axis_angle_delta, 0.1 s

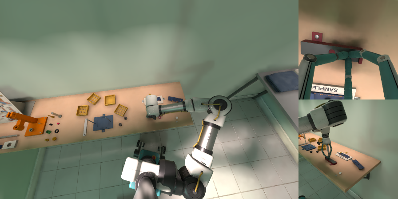R 433 62 34, 0 0 -100, 0 100 0, 0, tips 0 -6 199, 5 3 200, -6 3 200. Base. Camera 149 10 955, 42 10 -90, 22 -98 0

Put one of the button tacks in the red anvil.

position: 0.0 0.0 -0.1; rotation: -0.22 0.98 0.03 0.1; thumb: 0.0 0.0 0.0; index: 0.1 0.1 0.0; middle: -0.1 0.1 0.0
base: 0.0 0.0 0.0
